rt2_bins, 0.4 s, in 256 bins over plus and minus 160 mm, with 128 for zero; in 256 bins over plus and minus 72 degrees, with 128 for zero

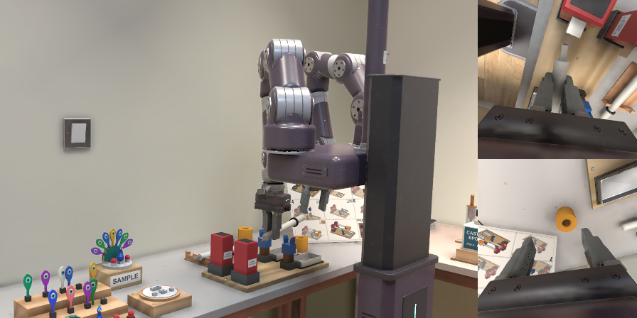R 315 -253 156, 20 -3 -98, 17 99 0, 76. L 222 62 131, 0 1 -100, 98 18 0, 19. Base. Camera -815 1225 509, 71 -70 -10, -70 -71 2

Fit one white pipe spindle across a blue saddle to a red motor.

0 128 128 128 128 128 128 48 127 129 129 135 128 116 255 128 128 128
